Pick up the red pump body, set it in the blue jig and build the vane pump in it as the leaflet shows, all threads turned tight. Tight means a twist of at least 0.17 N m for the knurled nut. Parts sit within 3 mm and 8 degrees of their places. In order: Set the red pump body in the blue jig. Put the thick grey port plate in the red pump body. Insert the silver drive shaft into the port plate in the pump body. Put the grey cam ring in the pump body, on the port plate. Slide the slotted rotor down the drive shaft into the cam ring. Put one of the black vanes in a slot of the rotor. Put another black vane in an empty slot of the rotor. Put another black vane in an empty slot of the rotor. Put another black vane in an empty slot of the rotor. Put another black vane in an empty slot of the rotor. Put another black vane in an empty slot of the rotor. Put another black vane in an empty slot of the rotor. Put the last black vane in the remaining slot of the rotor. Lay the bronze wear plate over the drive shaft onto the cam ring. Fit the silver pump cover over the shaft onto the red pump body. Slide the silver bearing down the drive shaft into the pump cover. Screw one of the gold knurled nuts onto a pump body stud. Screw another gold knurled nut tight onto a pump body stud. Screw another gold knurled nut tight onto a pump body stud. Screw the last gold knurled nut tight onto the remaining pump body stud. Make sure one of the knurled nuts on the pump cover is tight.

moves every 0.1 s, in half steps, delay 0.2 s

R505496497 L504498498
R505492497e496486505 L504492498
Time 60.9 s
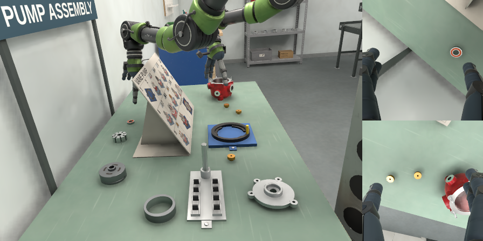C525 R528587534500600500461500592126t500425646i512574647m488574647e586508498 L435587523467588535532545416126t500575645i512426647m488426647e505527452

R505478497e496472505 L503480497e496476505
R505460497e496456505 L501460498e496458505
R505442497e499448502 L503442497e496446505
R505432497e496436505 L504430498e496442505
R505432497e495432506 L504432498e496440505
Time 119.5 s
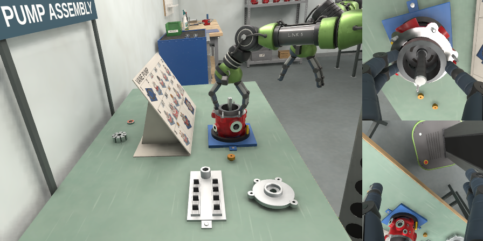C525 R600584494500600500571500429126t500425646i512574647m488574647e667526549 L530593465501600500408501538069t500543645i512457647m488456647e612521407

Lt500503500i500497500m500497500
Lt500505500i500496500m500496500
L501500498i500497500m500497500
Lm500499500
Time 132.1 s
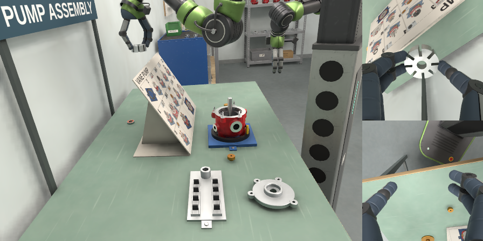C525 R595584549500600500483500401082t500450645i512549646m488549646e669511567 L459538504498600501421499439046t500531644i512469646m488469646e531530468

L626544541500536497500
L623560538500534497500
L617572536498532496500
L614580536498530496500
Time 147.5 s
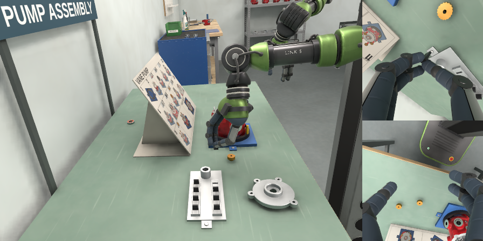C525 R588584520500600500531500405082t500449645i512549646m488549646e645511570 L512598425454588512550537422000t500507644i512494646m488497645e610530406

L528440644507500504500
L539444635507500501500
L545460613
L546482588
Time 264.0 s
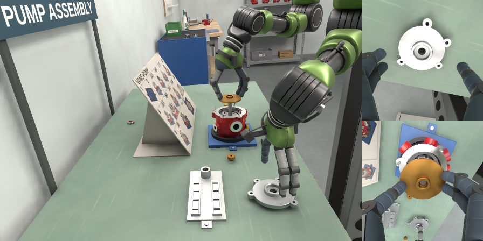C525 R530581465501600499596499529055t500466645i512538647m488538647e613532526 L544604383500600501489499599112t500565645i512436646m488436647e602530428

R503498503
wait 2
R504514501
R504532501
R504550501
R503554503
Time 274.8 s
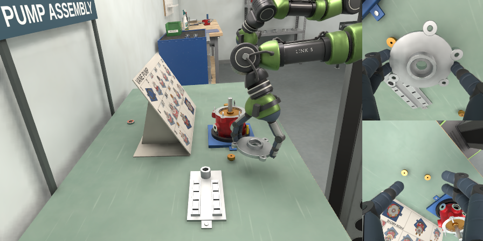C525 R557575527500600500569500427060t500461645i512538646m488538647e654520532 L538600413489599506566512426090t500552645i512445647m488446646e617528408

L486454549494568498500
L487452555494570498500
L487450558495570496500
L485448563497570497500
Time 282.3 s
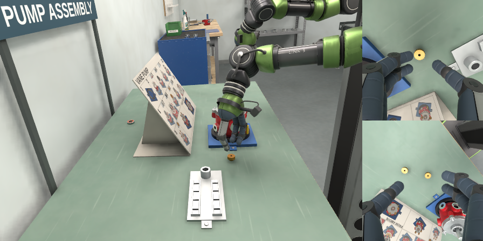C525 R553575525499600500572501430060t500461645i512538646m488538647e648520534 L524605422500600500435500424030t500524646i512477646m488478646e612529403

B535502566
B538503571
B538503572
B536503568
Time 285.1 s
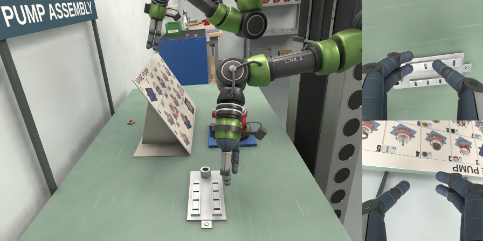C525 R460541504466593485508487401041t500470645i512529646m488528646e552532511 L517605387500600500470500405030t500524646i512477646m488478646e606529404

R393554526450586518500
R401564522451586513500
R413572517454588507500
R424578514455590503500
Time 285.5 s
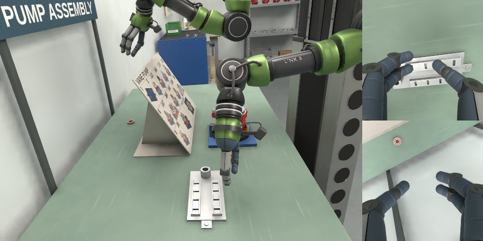C525 R440549508448583481464459416041t500470645i512529646m488528646e540532510 L517605387500600500470500405030t500524646i512477646m488478646e606529404

R440584508457592497500
R451586505461594493500
R466588502465594488500
R479588500468594482500
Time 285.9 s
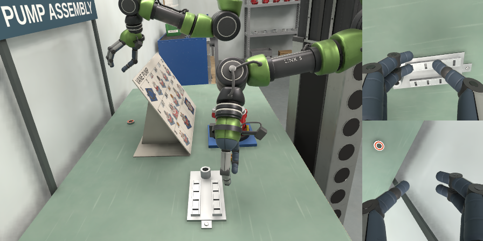C525 R428563510441580491430443458041t500470645i512529646m488528646e532530510 L517605387500600500470500405030t500524646i512477646m488478646e606529404

R491588498470592477500
R500588497471592469500
R508588497472590465500
R513586498472590462500
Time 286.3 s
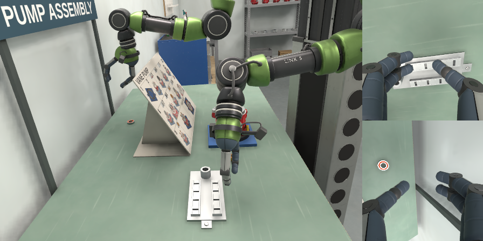C525 R425578510450587506414450511041t500470645i512529646m488528646e523528510 L517605387500600500470500405030t500524646i512477646m488478646e606529404

R518586497472590462500
R521588497472590462500
R525590498472588462500
R526590501471586464500
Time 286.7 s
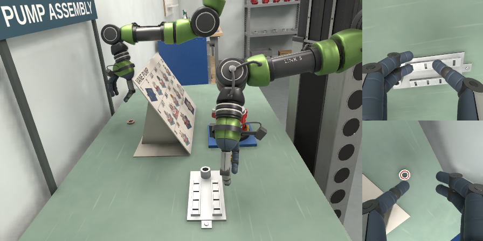C525 R428593510476596511425474561041t500470645i512529646m488528646e514525512 L517605387500600500470500405030t500524646i512477646m488478646e606529404

R519574509475574471500
R511554515480560477500
R507528514486536488500
R503512508494518495500
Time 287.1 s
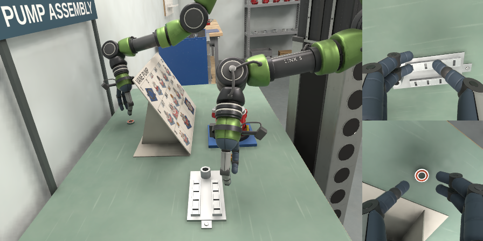C525 R431607510498600503457497590041t500470645i512529646m488528646e505521516 L517605387500600500470500405030t500524646i512477646m488478646e606529404

hold
hold
hold
hold
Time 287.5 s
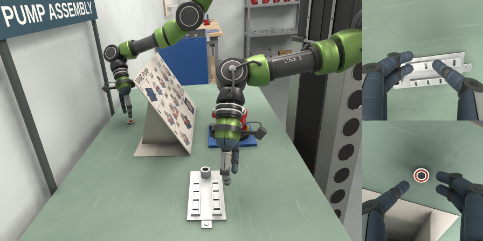C525 R431609511501600500464500593041t500470645i512529646m488528646e504520517 L517605387500600500470500405030t500524646i512477646m488478646e606529404

hold
R503498500
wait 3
R504516498
R505536497
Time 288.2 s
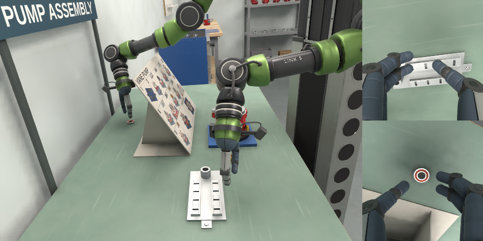C525 R431609511500600500464500593041t500470645i512529646m488528646e504520517 L517605387500600500470500405030t500524646i512477646m488478646e606529404

R505546497
R503540497
R503526500
hold
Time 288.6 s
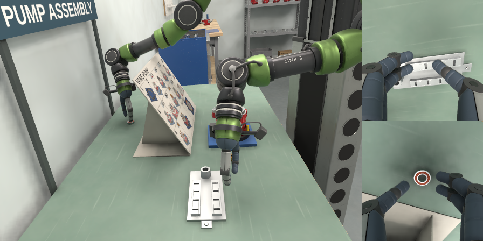C525 R432614511501600500464500593041t500470645i512529646m488528646e500518517 L517605387500600500470500405030t500524646i512477646m488478646e606529404

hold
Rt500504500i500497500m500497500
Rt500505500i500496500m500496500
Rt500505500m500496500
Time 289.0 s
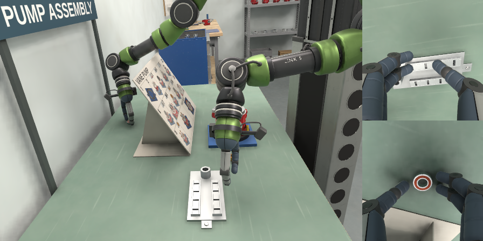C525 R432617511501600500464500593040t500471645i512529646m488528646e499517517 L517605387500600500470500405030t500524646i512477646m488478646e606529404

R501498498t500505500i500496500m500496500
Rt500505500i500496500m500496500
Rt500505500m500496500
Rt500505500i500496500m500496500
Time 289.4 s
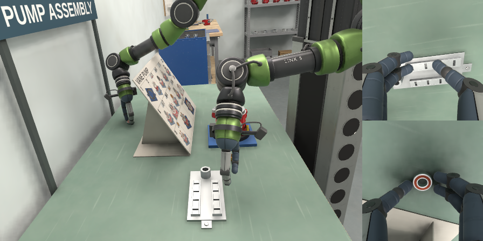C525 R432617511500600500464500593030t500477645i512524646m488524646e499517517 L517605387500600500470500405030t500524646i512477646m488478646e606529404

Rt500505500i500496501m500496501
Rt500505500m500496501
Rt500499500i500496500m500501500
Rt500503499i500498499m500498499
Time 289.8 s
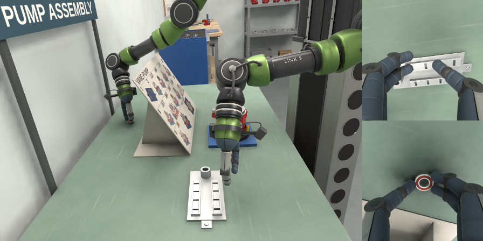C525 R432617511500600500464500593021t500482646i512520647m488520647e499517517 L517605387500600500470500405030t500524646i512477646m488478646e606529404

Rt500506498i500497499m500495498
hold
Rt500506498i500496499
Rm500496499
Rt500504499m500495499
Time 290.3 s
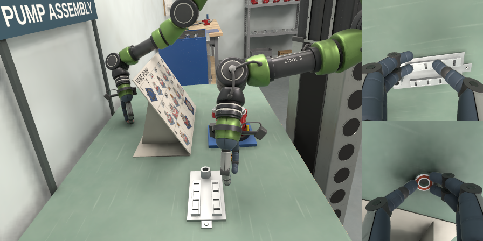C525 R432616511500600500464500593016t500485645i512519646m488518646e499517517 L517605387500600500470500405030t500524646i512477646m488478646e606529404

Rt500503499i500496499
Rt500504498m500494498
Rt500505498i500495498
hold
R503500500
R503496500
R503490500
R503484500
R503480500
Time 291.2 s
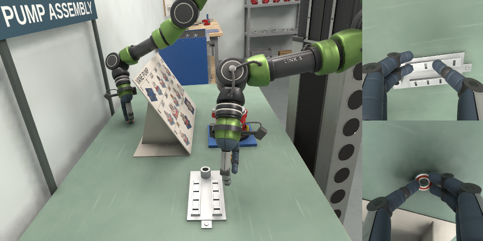C525 R432616511500600500464500593013t500486644i512517646m488517646e500517517 L517605387500600500470500405030t500524646i512477646m488478646e606529404

hold
hold
hold
hold
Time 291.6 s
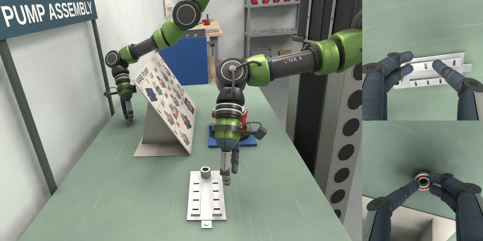C525 R432614511500600500464500593013t500486644i512517646m488517646e502518517 L517605387500600500470500405030t500524646i512477646m488478646e606529404

R506478484
R512454471501500496500
R520422459
R521396457502504494500
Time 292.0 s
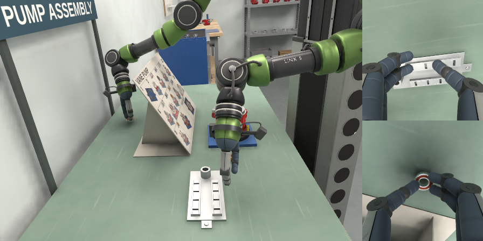C525 R433610508502600501464500593013t500486644i512517646m488517646e504520516 L516605387500600500470500405030t500524646i512477646m488478646e606529404

R521378457503510497500
R520368459501514498500
R521366457500518500500
R522364456499520502500
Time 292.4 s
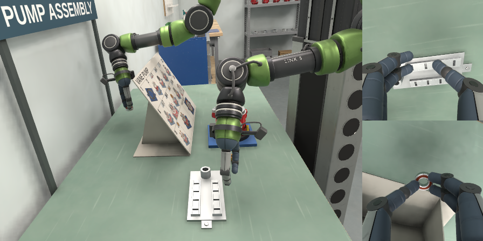C525 R435592502503600502468499595013t500486644i512517646m488517646e514525513 L517605387500600500470500405030t500524646i512477646m488478646e606529404

R525366456499524502500
R528366456497526503500
R532368454496528505500
R538370451498528506500
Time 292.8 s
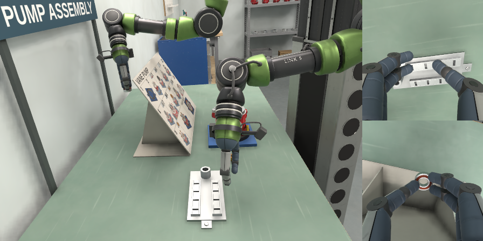C525 R440567494501600501482499598013t500486644i512517646m488517646e520527511 L517605387500600500470500405030t500524646i512477646m488478646e606529404

R545374449496530507500
R554378447496528507500
R569390446495524506500
R585408444495518506500
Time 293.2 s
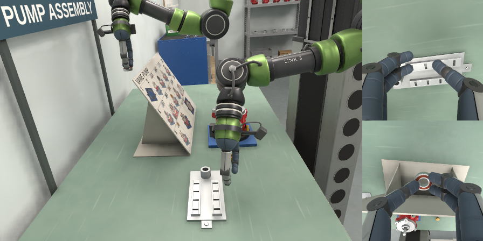C525 R446549487497600500497500600013t500486644i512517646m488517646e525529509 L517605387500600500470500405030t500524646i512477646m488478646e606529404

R605440446
R620472451497498500500
R627506457500486497500
R629532461502476494500
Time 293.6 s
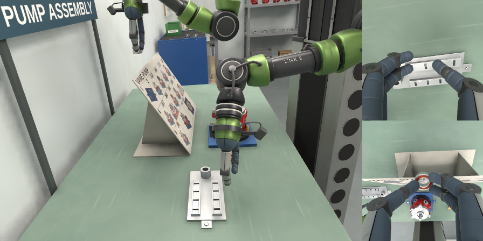C525 R461537478494600498504502600013t500486644i512517646m488517646e535531508 L517605387500600500470500405030t500524646i512477646m488478646e606529404

R627550467504468493500
R623562472504464493500
R620568475502460494500
R620572477501458496500
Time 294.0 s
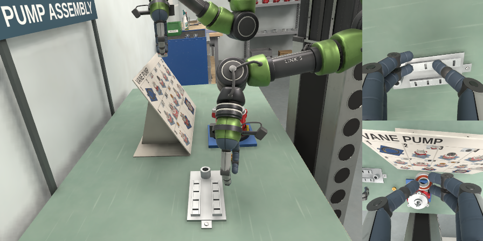C525 R482544472497600499488500599013t500486644i512517646m488517646e553532511 L517605387500600500470500405030t500524646i512477646m488478646e606529404

R619576479501456496500
R618578480501456496500
R616580482500456497500
R615580483500454497500
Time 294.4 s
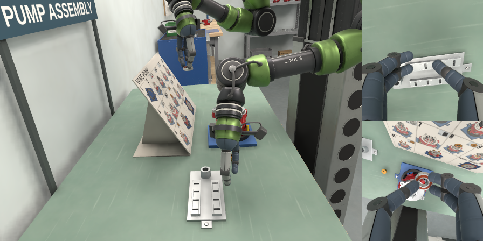C525 R505558468500600501461499592013t500486644i512517646m488517646e569530520 L517605387500600500470500405030t500524646i512477646m488478646e606529404

R614580485498454499500
R608576485498456499500
R591564489498462499500
R570548492498470499500
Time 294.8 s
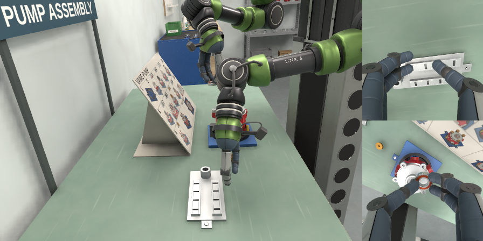C525 R521570465500600501441499581013t500486644i512517646m488517646e578526532 L517605387500600500470500405030t500524646i512477646m488478646e606529404

R542528494498482499500
hold
hold
hold
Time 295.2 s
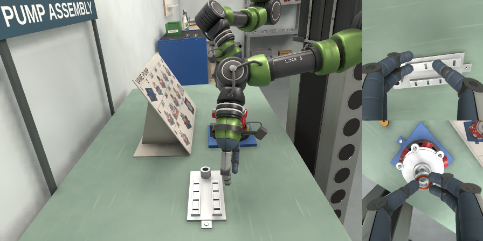C525 R530576464500600500430500572013t500486644i512517646m488517646e577524539 L517605387500600500470500405030t500524646i512477646m488478646e606529404

hold
R503508503
R503516503499500502500
R503522503
R504520501
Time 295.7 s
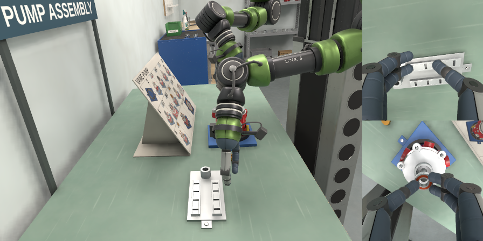C525 R530577464500600500430500572013t500486644i512517646m488517646e578524539 L517605387500600500470500405030t500524646i512477646m488478646e606529404

R503514500
hold
hold
hold
